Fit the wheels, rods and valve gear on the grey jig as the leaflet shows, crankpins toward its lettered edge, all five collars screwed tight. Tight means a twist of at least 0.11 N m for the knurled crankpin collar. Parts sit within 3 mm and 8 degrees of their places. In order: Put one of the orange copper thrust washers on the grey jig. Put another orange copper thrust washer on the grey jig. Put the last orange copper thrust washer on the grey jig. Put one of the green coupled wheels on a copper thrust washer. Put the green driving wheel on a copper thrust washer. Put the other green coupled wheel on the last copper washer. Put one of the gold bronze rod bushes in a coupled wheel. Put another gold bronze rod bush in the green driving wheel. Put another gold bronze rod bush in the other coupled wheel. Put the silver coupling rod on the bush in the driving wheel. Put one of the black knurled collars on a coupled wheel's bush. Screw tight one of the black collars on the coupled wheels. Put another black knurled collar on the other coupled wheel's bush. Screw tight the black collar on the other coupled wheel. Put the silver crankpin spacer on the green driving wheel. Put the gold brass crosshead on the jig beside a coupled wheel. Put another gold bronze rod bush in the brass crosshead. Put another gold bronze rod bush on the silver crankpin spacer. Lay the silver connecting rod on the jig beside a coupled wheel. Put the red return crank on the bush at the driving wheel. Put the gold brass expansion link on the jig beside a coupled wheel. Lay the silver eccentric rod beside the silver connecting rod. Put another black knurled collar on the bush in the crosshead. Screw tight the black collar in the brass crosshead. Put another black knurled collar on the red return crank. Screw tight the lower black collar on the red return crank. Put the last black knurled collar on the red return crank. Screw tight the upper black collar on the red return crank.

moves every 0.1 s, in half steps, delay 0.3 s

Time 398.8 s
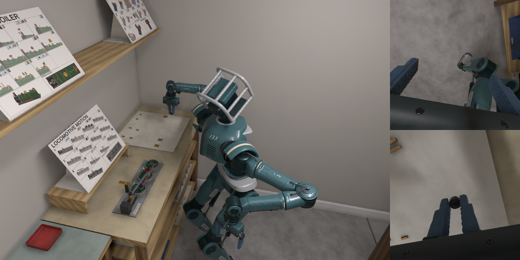C532 R463744685499600501596501471017e537698688 L543769448500600500429500570110e617705454

R468502373498430499500e418508511
R470502374498430499500
R468500373498430499500
R470500374498430499500
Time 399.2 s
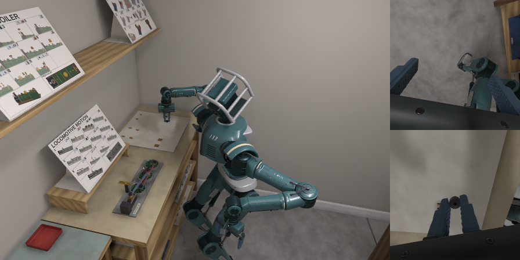C532 R457744658500600501598500520017e523700690 L543769448500600500429500570110e617705454

R469502376498430499500
R468502373498430499500
R468502371500432500500
R468500371499434502500
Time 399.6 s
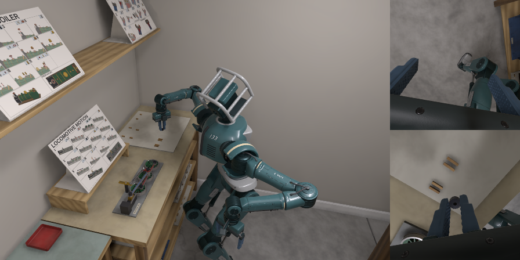C532 R451744631500600501575500566017e499701687 L543769448500600500429500570110e617705454

R468500371498436501500
R469500369498438501500e381510404
R468502371498442499500e395506397
R468500371499446502500e409504393
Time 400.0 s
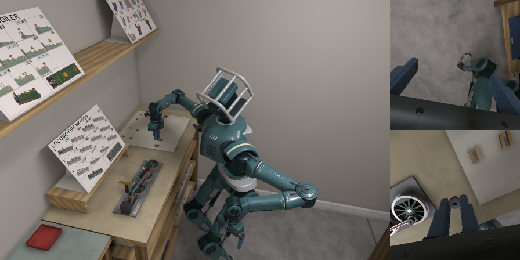C532 R445744605499600500536500593017e470705673 L543769448500600500429500570110e617705454

R468500373499452502500e421502386
R469502382499458502500
R473502393498466499500
R477502409498474501500
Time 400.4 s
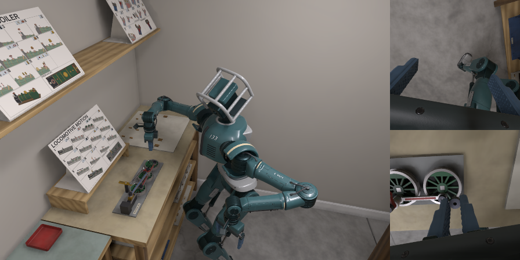C532 R440744581499600500501500600017e454706656 L543769448500600500429500570110e617705454

R479504422498480501500
R483508440499486502500
R487512455499490502500
R494516476
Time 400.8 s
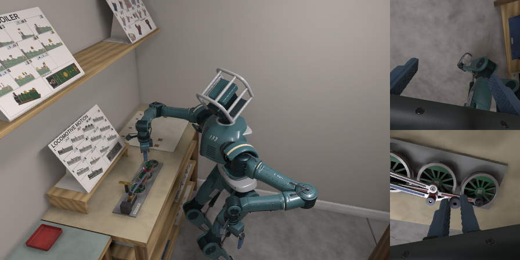C532 R435745559499600500478500598017e444706634 L543769448500600500429500570110e618706454

R498516491
R498512499
hold
hold
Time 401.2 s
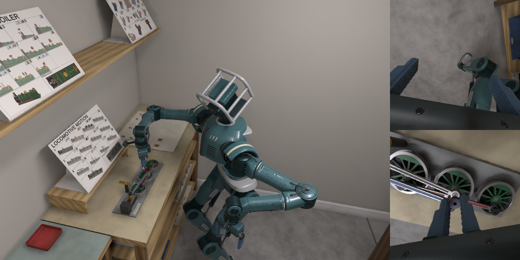C532 R433747551498600500472500596017e442707625 L543769448500600500429500570110e618706454

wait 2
R502504501
R501506502501500498500
R501508502
R499508502
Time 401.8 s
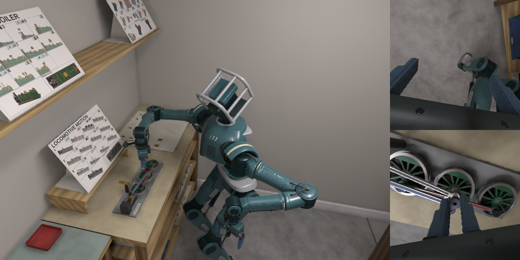C532 R433748551498600499472500596017e442707625 L543769448500600500429500570110e618706454

R500510500
R500510500
R500508500
R500508500
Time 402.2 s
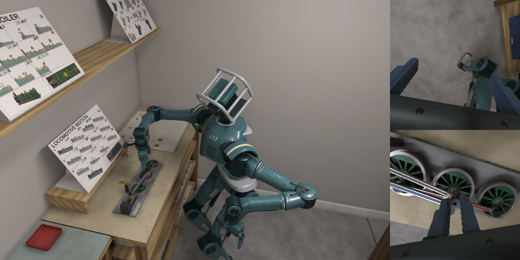C532 R433750552499600500472500596017e442708625 L543769448500600500429500570110e618706454

R500508500
hold
R500506500500500500500
hold
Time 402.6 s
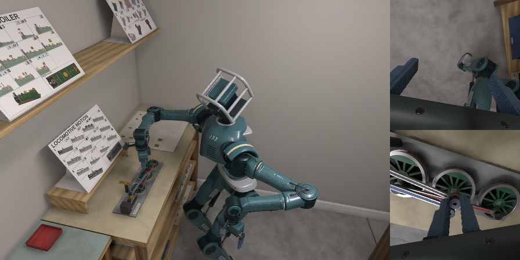C532 R433752552499600499472500596017e442709625 L543769448500600500429500570110e618706454

hold
R500506500500544500500
R500506500500586500500
R500506500500606500500
R499504502500608500500
R499504502498610499500
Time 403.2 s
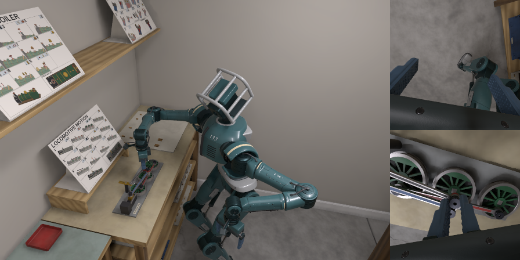C532 R433752552499600499483501598017e442709625 L543769448500600500429500570110e618706454

R500504500500610500500
R500504500500608500500
R500504500500608500500
R500504500500610500500
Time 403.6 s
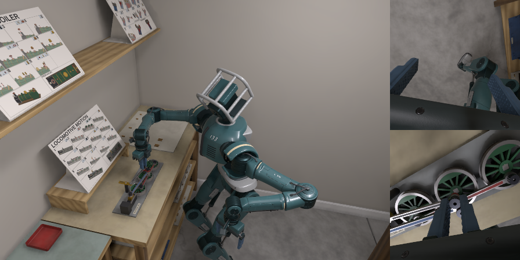C532 R433752552499600499556501583017e442710625 L543769448500600500429500570110e618706454

R500504500500612500500
R500504500500610500500
R500504500499610502500
R500504500499610502500
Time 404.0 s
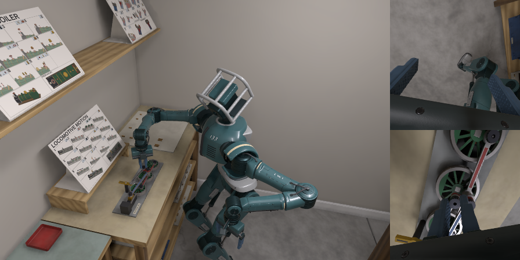C532 R433752552499600499599501510017e442711625 L543769448500600500429500570110e618706454

R500504500500610500500
R500502500500610500500e500496500
R500502500500610500500
R500502500500610500500
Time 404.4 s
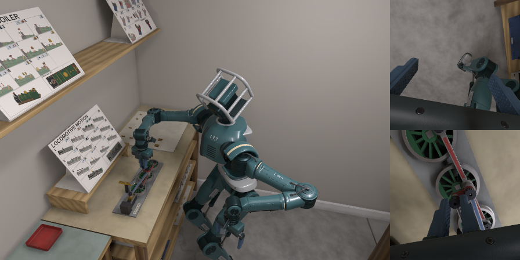C532 R433752552499600499578500438017e443712625 L543769448500600500429500570110e618706454

R500502500500608500500
R500502500500608500500
R500502500500610500500
R500502500500610500500
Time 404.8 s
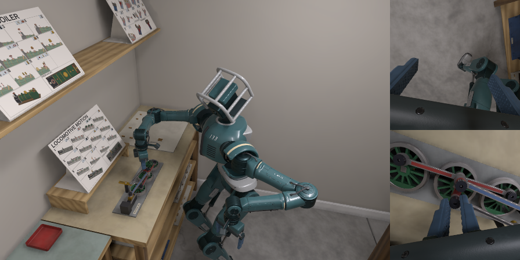C532 R433752552499600499521499402017e443712625 L543769448500600500429500570110e617705454

R500502500500608500500e499492502
R500502500500606500500e499482504
R500502500500600500515
R500502500500562500506
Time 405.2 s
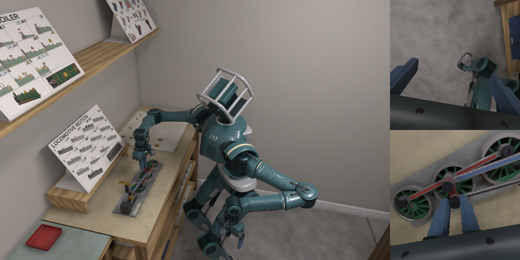C532 R433752552499600499445499416017e443713625 L543769448500600500429500570110e617705454

R500500500500514500500
R500498500500456500500
R500498500500414500500
R500500500500392500500
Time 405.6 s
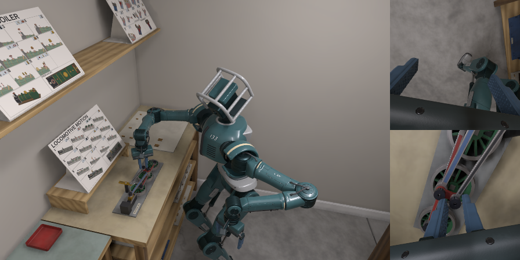C532 R433752552499600499406499466023e443711625 L543769448500600500429500570110e617705454

R500500500500390500500
R500500500500390500500
R500500500500390500500
R500500500500390500500
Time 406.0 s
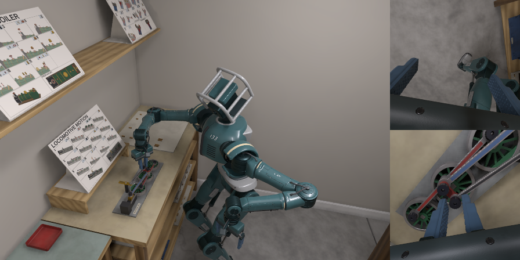C532 R433752552499600499441499419023e443710625 L543769448500600500429500570110e617705454

R500500500500390500500
R500500500502390501500
R499500502502388501500
R500500500500388500500
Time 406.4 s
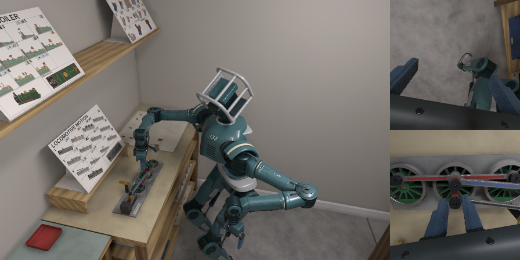C532 R433752552499600499516499401023e443710625 L543769448500600500429500570110e617705454

R500500500500388500500
R500500500500390500500
R500500500500390500500
R500500500500390500500
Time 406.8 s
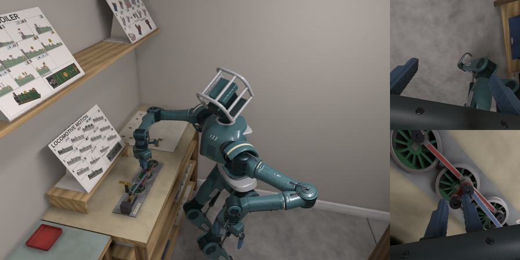C532 R433752552499600499582500443023e442709625 L543769448500600500429500570110e617705454

R500500500500390500500
R500500500500392500500
R500502500500390500500
R500502500502388501500
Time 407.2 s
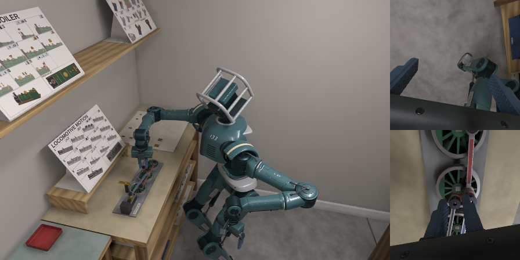C532 R433752552499600499598501519023e442709625 L543769448500600500429500570110e617705454

R500500500502390501500
R500500500500390500500
R500500500501392498500
R500500500502390501500
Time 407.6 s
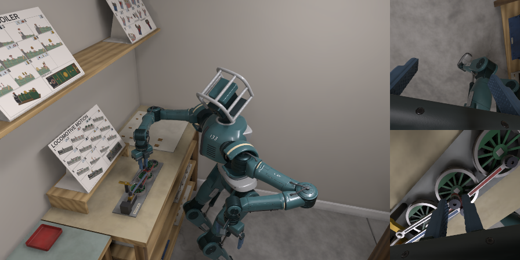C532 R433752552499600499555501583023e442709625 L543769448500600500429500570110e617705454

R500500500502388501500
R500500500500388500500
R500500500500390500500
R500500500500392500500
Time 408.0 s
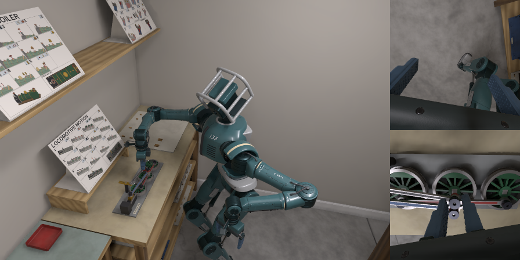C532 R433752552499600499480500598023e442708625 L543769448500600500429500570110e617705454

R500500500500396500488
R500500500500430500500
R500500500500468500500
R500500500502490501500
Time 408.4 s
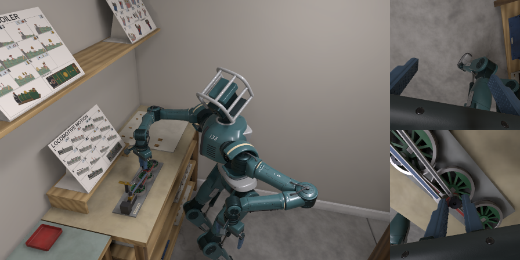C532 R433752552499600499416500555022e442708626 L543769448500600500429500570110e617705454

hold
hold
R500500500500546500500e499492502
R500500500500590500500
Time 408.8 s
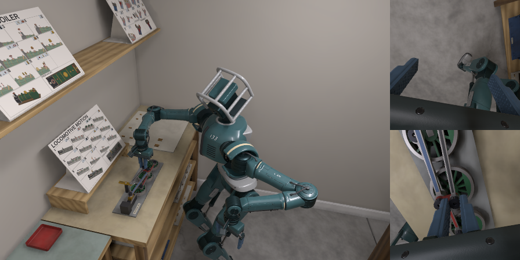C532 R433752552499600499406499534017e442708626 L543769448500600500429500570110e617705454

R500500500500610500500
R500500500500610500500
R500500500498612499500
R500500500499612502500
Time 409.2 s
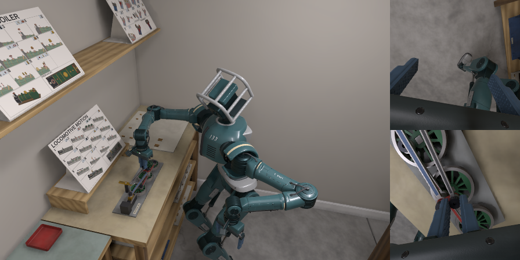C532 R433752552499600499421500561017e442707626 L543769448500600500429500570110e618706454

R500500500500610500500
R500500500500610500500
R499500502500612500500
R499500502500612500500
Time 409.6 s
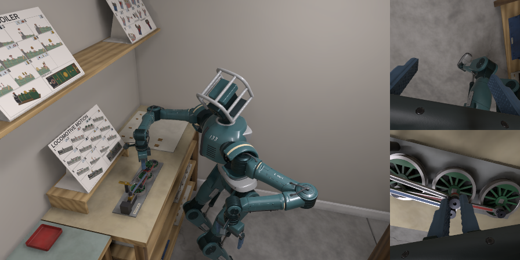C532 R433752552499600499498501600017e442708625 L543769448500600500429500570110e618706454

R499500502500612500500
R499500502500612500500
R499500502500612500500
R499500502500612500500
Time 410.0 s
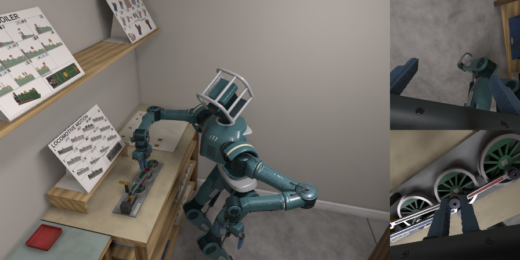C532 R433752551499600499571501571017e442709625 L543769448500600500429500570110e618706454

R499500502500612500500
R499500502500612500500
R501500502500612500500
R502500501502612501500
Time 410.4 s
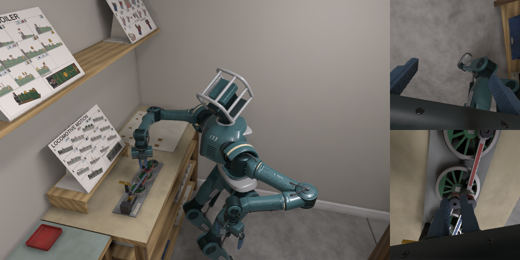C532 R433752551499600499600501509017e442709625 L543769448500600500429500570110e618706454

R502500501502610501500e500498500
R502500501500612500500
R499500502500612500500
R500500500500612500500
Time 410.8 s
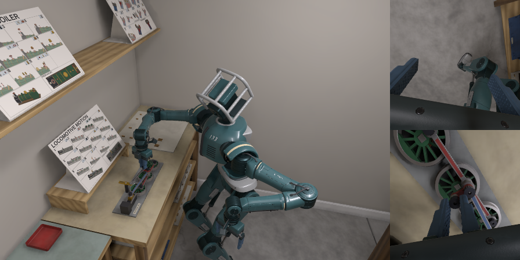C532 R433752551499600499569500427017e442710625 L543769448500600500429500570110e617705454

R500500500500612500500
R502500501500612500500
R502500501500610500500
R500500500500612500500e500500500
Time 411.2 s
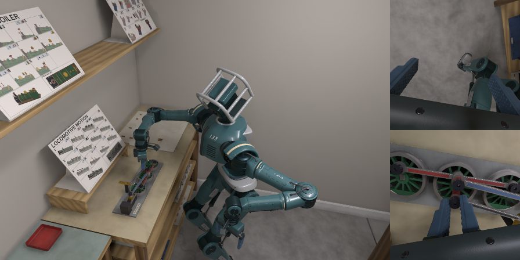C532 R433752552499600499505499400017e443710625 L543769448500600500429500570110e617705454

R500500500500610500500
R500500500500604500514
R500498500500562500506
R500498500500514500500
